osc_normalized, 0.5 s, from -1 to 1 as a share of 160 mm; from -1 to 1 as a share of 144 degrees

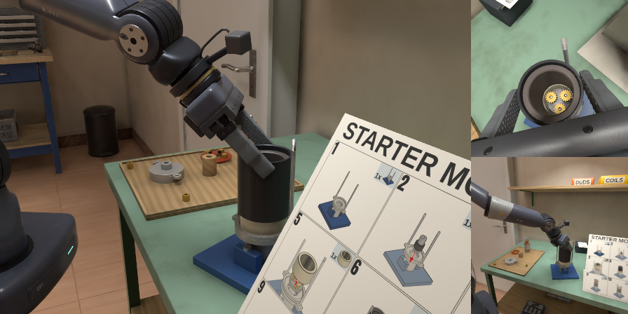R 564 -76 179, 67 -1 -74, -1 -100 0, 76. Camera 577 -656 394, -9 93 -35, 100 9 -1

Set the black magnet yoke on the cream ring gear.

[-0.001, -0.005, -0.011, 0.000, 0.000, 0.000, -0.65]
